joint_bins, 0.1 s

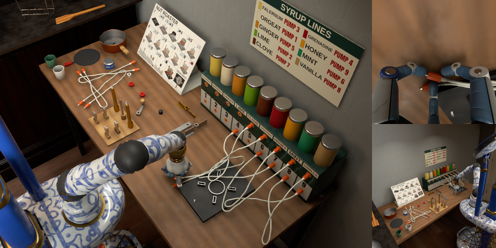R joints 56 41 56 120 129 -47 -91, 439 -79 5, -1 -2 -100, 54 -84 1, 27, tips 0 -24 133, 21 12 133, -15 7 124. Torso joints 513. Base. Camera -22 -772 1324, 38 53 -76, 81 -59 0

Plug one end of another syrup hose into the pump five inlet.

128 128 128 128 128 128 128 48 128 129 128 128 128 128 128 128 128 128 128 128 128
